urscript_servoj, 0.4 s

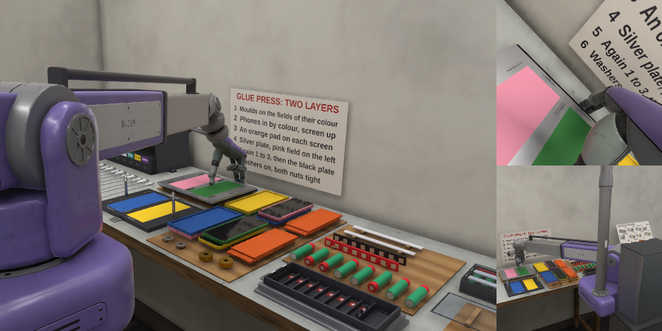R joints -31 84 289 -20 -67 34, 772 386 838, -20 -14 -97, 98 -1 -20, 93, tips 15 -10 122, 24 106 118, 6 108 122, -9 31 78, -19 32 70. Torso joints 633. Base. Camera -128 -519 1237, 71 65 -27, 68 -73 2
servoj([-0.5479, 1.4744, 0.289, -0.3553, -1.1701, 0.5861])
rq_move(0)
set_thumb([0.015, -0.010, 0.122])
set_index([0.024, 0.106, 0.118])
set_middle([0.006, 0.108, 0.122])
set_ring([-0.009, 0.031, 0.078])
set_little([-0.019, 0.032, 0.070])
set_torso([0.633])
set_base([0.000, 0.000, 0.0000])

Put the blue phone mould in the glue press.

servoj([-0.5758, 1.4715, 0.273, -0.3614, -1.1794, 0.6137])
rq_move(15)
set_index([0.024, 0.102, 0.120])
set_middle([0.006, 0.103, 0.123])
set_little([-0.018, 0.033, 0.071])
